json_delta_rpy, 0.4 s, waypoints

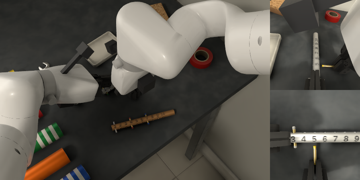R 669 -97 26, 7 1 -100, 15 -99 0, 3. L 721 -38 38, 4 -85 -52, -97 -15 17, 0. Camera 307 73 687, 47 -22 -86, -45 -89 -1

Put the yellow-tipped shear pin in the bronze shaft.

{"right": {"position": {"x": -7.8, "y": -0.7, "z": 23.5}, "rotation": {"roll": 0.0, "pitch": -0.1, "yaw": -1.0}, "grip": 0.00}, "left": {"position": {"x": -4.7, "y": -0.4, "z": 18.7}, "rotation": {"roll": 0.5, "pitch": -0.3, "yaw": -0.8}}}
